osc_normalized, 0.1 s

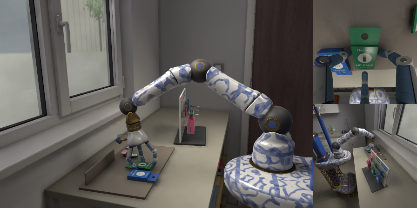R 557 63 884, -24 1 -97, -51 -85 12, 74, tips 0 -45 146, 39 22 147, -39 22 147. Base. Camera 174 983 1351, 32 -92 -21, -95 -33 -2

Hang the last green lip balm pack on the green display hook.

[0.001, 0.001, -0.004, 0.000, 0.000, 0.000, 0.04, 0.000, 0.049, -0.001, -0.037, -0.026, 0.001, 0.000, 0.000, 0.000, 0.000, 0.000, 0.000]
